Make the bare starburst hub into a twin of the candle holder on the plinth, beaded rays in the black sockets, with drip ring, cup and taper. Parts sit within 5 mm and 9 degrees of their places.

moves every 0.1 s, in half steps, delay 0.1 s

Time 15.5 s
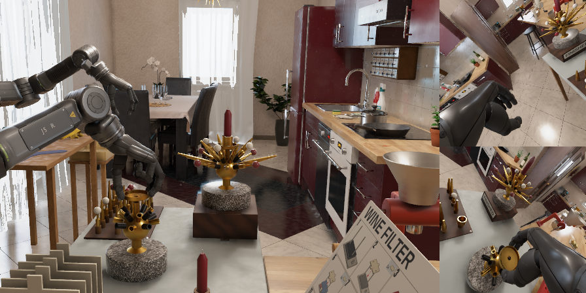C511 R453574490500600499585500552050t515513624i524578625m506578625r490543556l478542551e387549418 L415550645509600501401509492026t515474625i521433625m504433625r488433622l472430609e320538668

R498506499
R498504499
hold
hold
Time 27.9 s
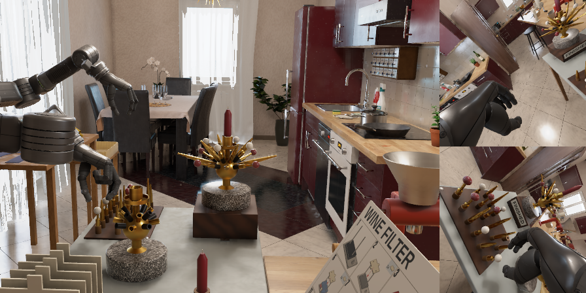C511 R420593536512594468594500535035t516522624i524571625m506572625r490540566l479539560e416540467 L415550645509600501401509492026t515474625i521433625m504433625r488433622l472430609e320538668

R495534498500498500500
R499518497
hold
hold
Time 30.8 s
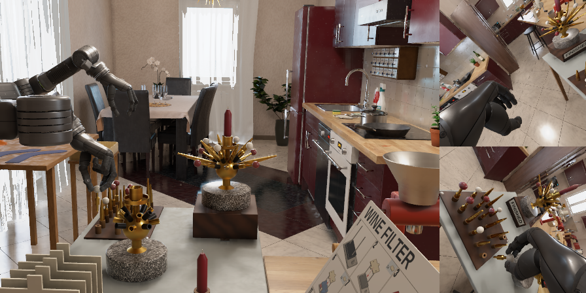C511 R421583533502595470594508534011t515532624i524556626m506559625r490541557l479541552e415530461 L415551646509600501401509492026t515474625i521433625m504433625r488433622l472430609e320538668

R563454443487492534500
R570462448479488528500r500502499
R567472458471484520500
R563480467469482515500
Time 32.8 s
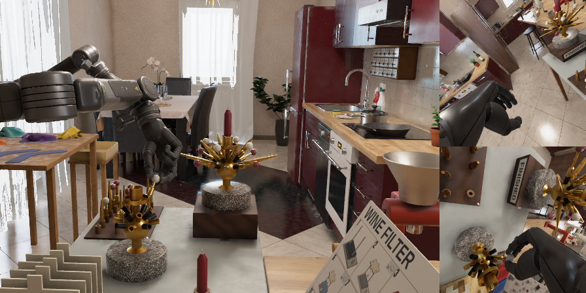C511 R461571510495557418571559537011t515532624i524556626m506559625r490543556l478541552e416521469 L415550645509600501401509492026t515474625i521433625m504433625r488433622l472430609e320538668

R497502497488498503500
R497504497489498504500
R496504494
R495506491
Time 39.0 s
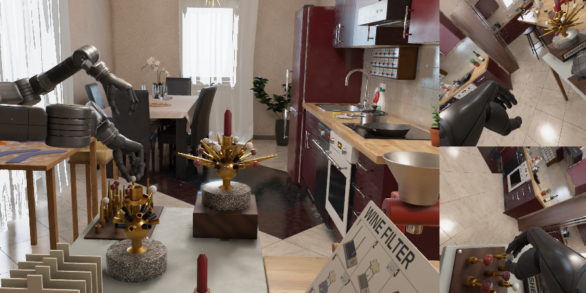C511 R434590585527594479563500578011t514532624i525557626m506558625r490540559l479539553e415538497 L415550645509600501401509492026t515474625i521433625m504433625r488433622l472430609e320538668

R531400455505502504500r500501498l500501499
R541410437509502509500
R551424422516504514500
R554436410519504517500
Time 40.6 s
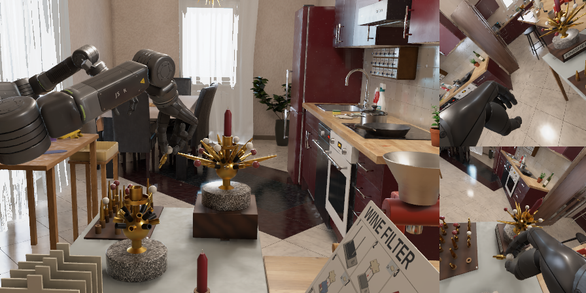C511 R469555517480597510565505576011t514532624i525557626m506558625r490542557l478541552e409533445 L415550645509600501401509492026t515474625i521433625m504433625r488433622l472430609e320538668

R533512388500492520500
R530518390500492520500
R519524399500494515500
R509532412498494510500
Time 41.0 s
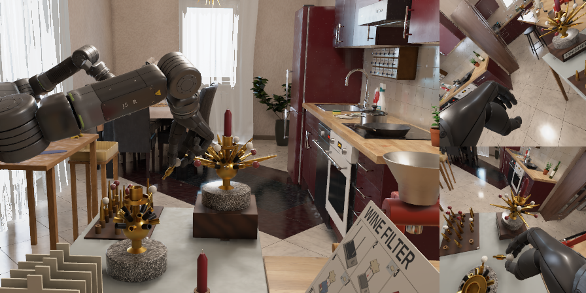C511 R476558495466593511560513579011t514532624i525557626m506558625r490542557l478541552e410531446 L415550645509600501401509492026t515474625i521433625m504433625r488433622l472430609e320539668

R494538431498496505500
R483542455498498504500
R474540480
R473532497
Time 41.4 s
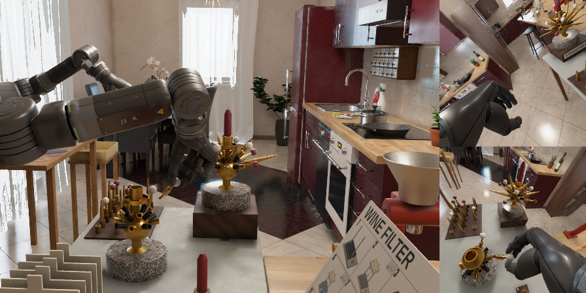C511 R476565481460591509557517580011t514532624i525557626m506558625r490542557l478541552e409534444 L415550645509600501401509492026t515474625i521433625m504433625r488433622l472430609e320538668

R480518504t502509497i498494498m500498499r499501500l500501500
R492506503
hold
hold
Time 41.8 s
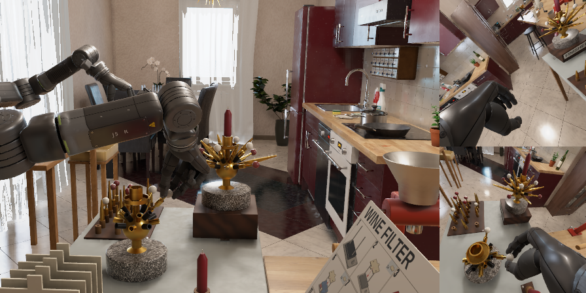C511 R472570481460591509557517580011t515532624i524557626m506558625r490542557l478542552e406538439 L415550645509600501401509492026t515474625i521433625m504433625r488433622l472430609e320538668

hold
hold
R497498503496496498500
R496498505493494497500
R493500506
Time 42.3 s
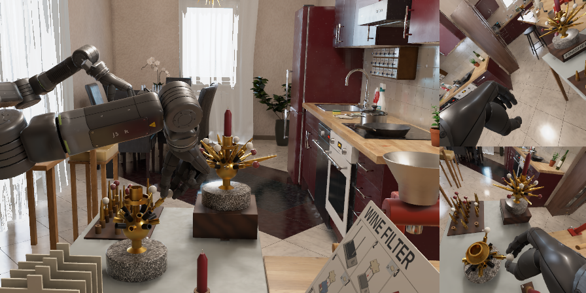C511 R472570481460592508556518581011t515532624i524557626m506558625r490542557l478542552e406537439 L415550645509600501401509492026t515474625i521433625m504433625r488433622l472430609e320538668

R491502505
R489508504e492502490
R488508503e492500488
R486510502
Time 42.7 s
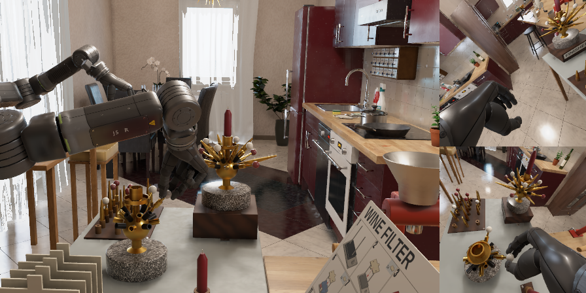C511 R471571482461592505555519581011t515532624i524557626m506558625r490542557l478542552e406538439 L415550645509600501401509492026t515474625i521433625m504433625r488433622l472430609e320538668

R485514504
R484512506
R487510505
R492506503
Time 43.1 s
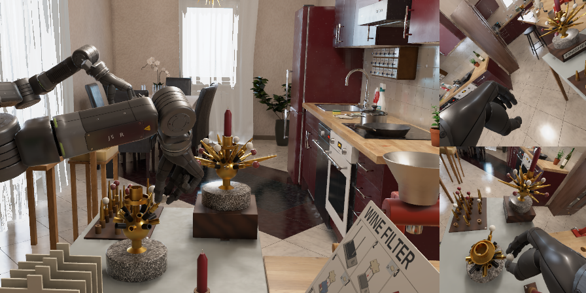C511 R469574483461592505555519581011t515532624i524557626m506558625r490542557l478542552e404539436 L415550645509600501401509492026t515474625i521433625m504433625r488433622l472430609e320538668

hold
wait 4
R497498501
hold
hold
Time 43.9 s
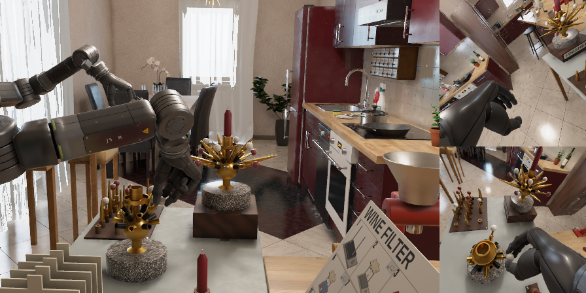C511 R468575483461592505555519581011t515532624i524557626m506558625r490542557l478542552e404539435 L415550645509600501401509492026t515474625i521433625m504433625r488433622l472430609e320538668

hold
R497498501501498498500t501504499i499497499m500499500
Rt500501500i500499500m500499500
Rt500499500i500501500m500501500
R496498498498502499500t500499500i500502500m500502500
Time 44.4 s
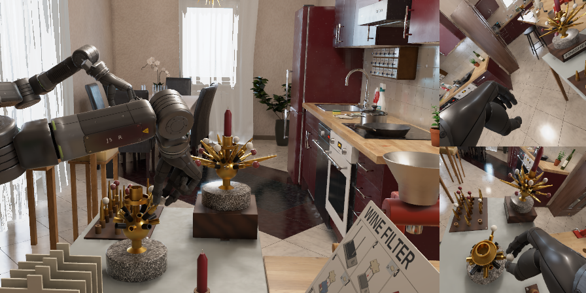C511 R468575483462592505555518582012t514531624i524558626m506558625r490542557l478542552e404539435 L415550645509600501401509492026t515474625i521433625m504433625r488433622l472430609e320538668

Rt500498500i500503500m500503500
R498496499t500497500i500503500m500503500
R504484500t501494500i500509500m500508500r500500502l501498502
R509470500t501496500r500500504l500499503
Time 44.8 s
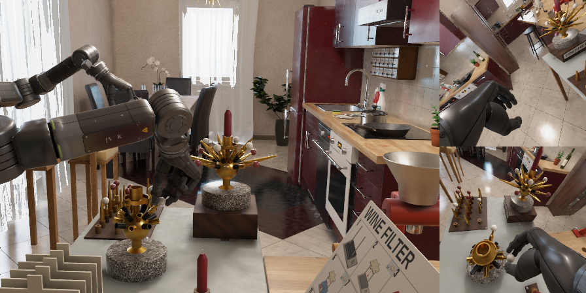C511 R468575483462592504555519581019t514528624i524561626m506562625r490542557l478542552e403539435 L415550645509600501401509492026t515474625i521433625m504433625r488433622l472430609e320538668

R509462509t501499500i500505499r500499503l500498505
R503464523t500501500r501497504l500499503
R492470547498500495500r500498504l500500503
R480474568494500489500r500498503l501500502
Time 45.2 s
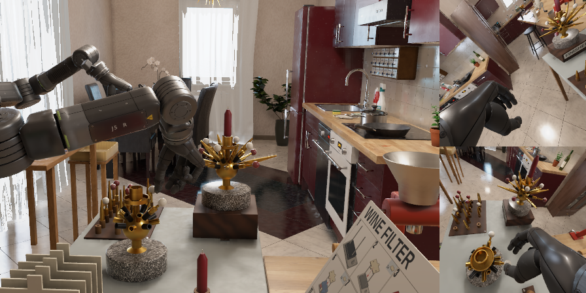C511 R470568486462593504556519581027t515526624i524568625m506568625r490540562l478539557e405537438 L415550645509600501401509492026t515474625i521433625m504433625r488433622l472430609e320538668

R468482591490498482500r500500502
R458490602487498475500r500500502l501500501e502490501
R453498608485498469500l500500501
R452502608484500467500r500501501
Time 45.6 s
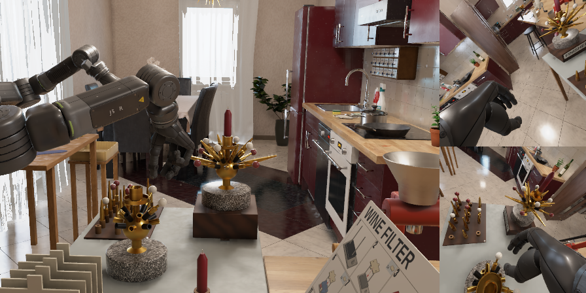C511 R464566504476597497557517580027t515526624i524568625m506568625r490540565l479540559e406536438 L415550645509600501401509492026t515474625i521433625m504433625r488433622l472430609e320538668

R451508609483500464500
R450512607483500464500
R450516607483498464500
R449520604483498466500
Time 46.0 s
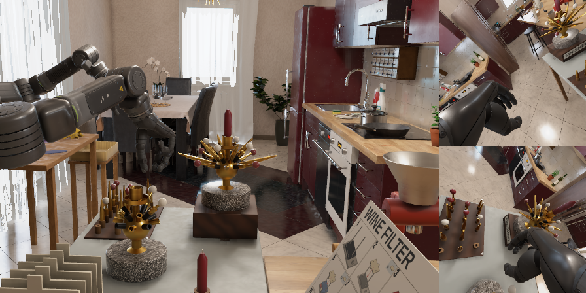C511 R455568526500599485561512579027t515526624i524568625m506568625r490540566l478540559e409534443 L415550645509600501401509492026t515474625i521433625m504433625r488433622l472430609e320538668

R450524602483500466500e530490579
R449526600483500464500
R448530601483500464500
R447532599483498466500
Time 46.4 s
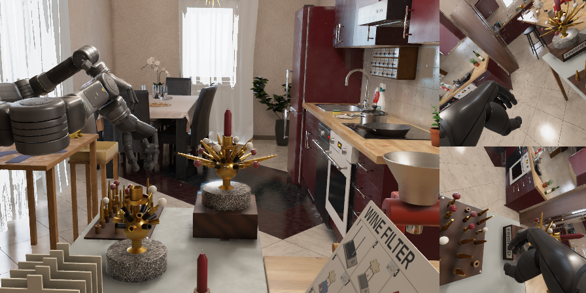C511 R446573546524593473562507578027t515526624i524568625m506568625r490540566l478540559e415533459 L415551645509600501401509492026t515474625i521433625m504433625r488433622l472430609e321539668

R448540597483498466500
R449546593484500467500
R455552585488500473500e491516623
R460554574491498481500
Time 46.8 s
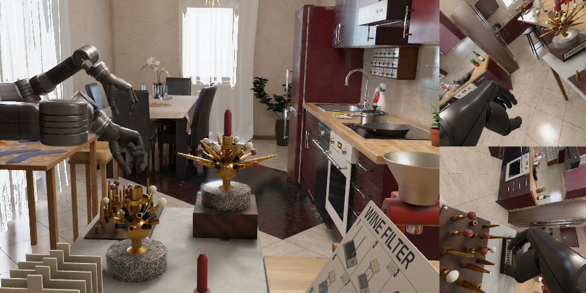C511 R437581566544581462563502577027t515526624i524568625m506568625r490540566l478540559e417535484 L415551645509600501401509492026t515474625i521433625m504433625r488433622l472430609e321539668

R472552549494498489500
R481554529498500495500
R492546512
R497536503
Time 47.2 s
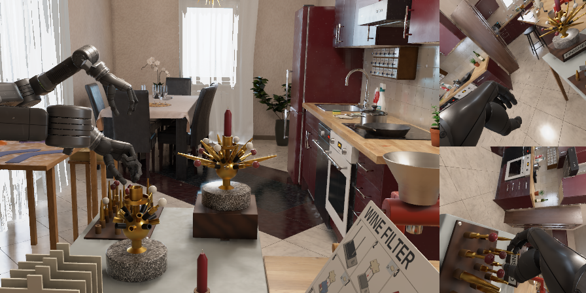C511 R432592576550576459563500578027t515526624i524568625m506568625r490540566l478540559e414540500 L415551645509600501401509492026t515474625i521433625m504433625r488433622l472430609e321539668

R496520498
hold
R499498497
hold
hold
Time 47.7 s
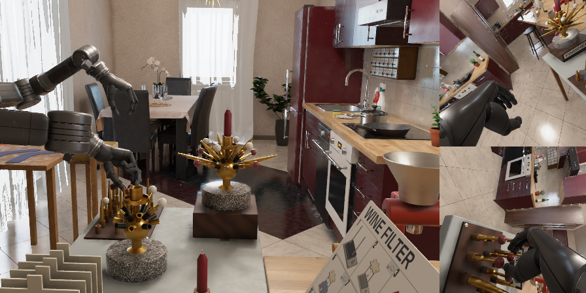C511 R432596576550577460563500578027t515526624i524568625m506568625r490540566l478540559e414543501 L415550645509600501401509492026t515474625i521433625m504433625r488433622l472430609e321539668

hold
hold
R500496496
R501496494
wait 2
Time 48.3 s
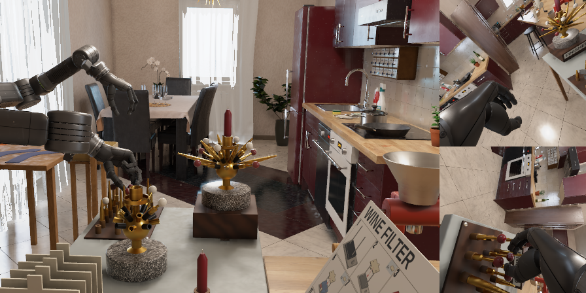C511 R433596576550577460563500578027t515526624i524568625m506568625r490540566l478540559e414543501 L415550645509600501401509492026t515474625i521433625m504433625r488433622l472430609e321539668

hold
Rt500504500i500496500m500495500
R498498499500498500500
Rt500504500i500496500m500495500
R499498497500502500500t500504500i500496500m500495500
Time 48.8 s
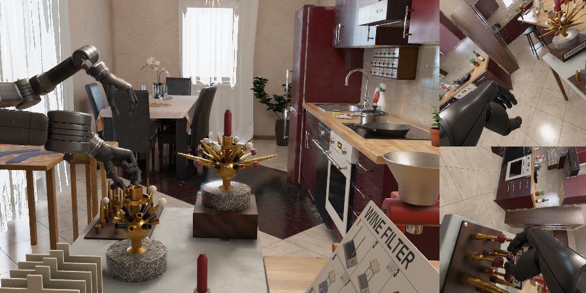C511 R433596576550577460562500578020t515529624i524564625m506564625r490540566l478540559e414543501 L415550645509600501401509492026t515474625i521433625m504433625r488433622l472430609e321539668

Ri500496500m500495500
Rt500504500i500496500m500495500
Rt500499500i500496500m501500500
Ri500496500m500501500
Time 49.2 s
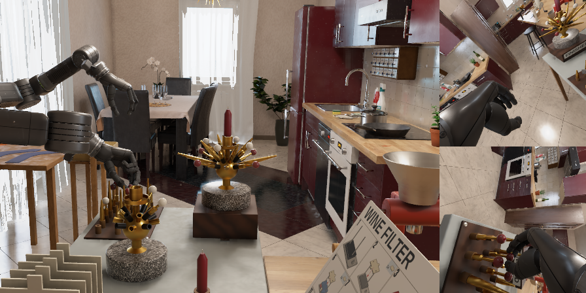C511 R433596576550577459563500577013t515532625i524560625m506559626r490540566l478540559e414543501 L415550645509600501401509492026t515474625i521433625m504433625r488433622l472430609e321539668

Rt500502499i499500500m500499499
Rt501508499i499500500m500496499r500500499
Rt501508498r500500497l501500498
Rt500506499i500498499
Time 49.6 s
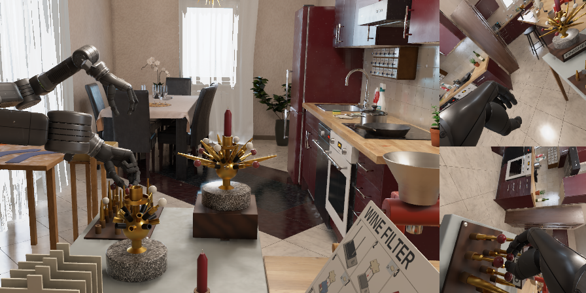C511 R433596576550577459563500577012t515532624i523560626m507559626r490540565l478540559e414543501 L415550645509600501401509492026t515474625i521433625m504433625r488433622l472430609e321539668

Rr500500497l501500497
R499496497m499496498r500500497
R499484497l500500498
R497466497r500501498l500501498
